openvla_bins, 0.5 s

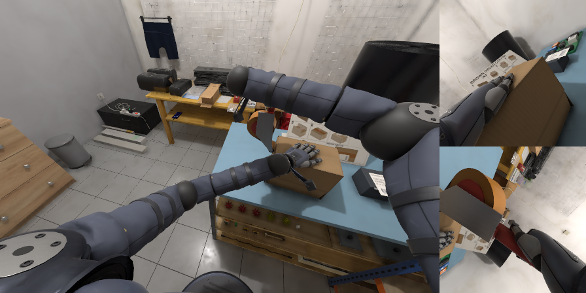R 239 -171 495, 97 19 12, 0 -52 85, 0, tips 64 98 76, 22 45 80, 5 45 76, -12 43 72, -29 44 68. L 334 89 618, 36 48 80, -72 69 -9, 31, tips 58 -103 74, 27 -143 97, 5 -154 101, -17 -145 97, -40 -123 85. Base. Head 17 43. Camera 1396, 0 -73 -68

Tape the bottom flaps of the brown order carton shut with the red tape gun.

128 124 125 128 128 128 0 128 128 128 128 128 128 128 128 128 128 128 128 128 127 128 128 128 128 128 128 128 39 125 127 129 128 129 130 128 128 129 128 128 128 128 128 128 128 128 128 128 128
